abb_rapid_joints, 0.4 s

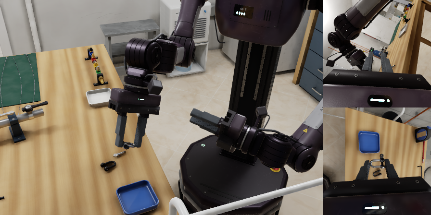R joints 50 -8 -9 67 22 -88 114, 737 -122 120, 48 6 -87, 74 -56 37, 39. L joints 77 25 -127 58 66 46 -137, 583 -15 128, -2 -99 14, -32 -12 -94, 20. Torso joints 653. Camera 1267 219 665, -73 -36 -58, -44 90 1
T_ROB_R: MoveAbsJ [50.0,-7.8,-9.4,67.4,21.6,-88.4,114.2], vmax, fine, tool0;
T_ROB_R: g_MoveTo 38.8;
T_ROB_L: MoveAbsJ [77.2,24.6,-127.2,57.5,66.2,46.2,-137.1], vmax, fine, tool0;
T_ROB_L: g_MoveTo 20.2;
Set_torso [653.3];

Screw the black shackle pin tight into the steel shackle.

T_ROB_R: MoveAbsJ [58.5,-14.7,-2.3,45.5,23.5,-75.2,122.3], vmax, fine, tool0;
T_ROB_R: g_MoveTo 0.5;
T_ROB_L: MoveAbsJ [77.3,24.7,-127.3,57.7,66.2,46.2,-137.1], vmax, fine, tool0;
